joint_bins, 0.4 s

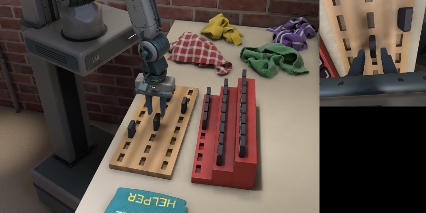R joints 23 40 9 124 -20 17 -107, 451 -104 84, 0 0 -100, -93 -35 0, 30. Torso joints 575. Base. Camera 1021 -840 821, -48 63 -61, 81 59 -3

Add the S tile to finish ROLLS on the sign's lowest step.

122 143 121 125 124 115 132 70 128 128 128 128
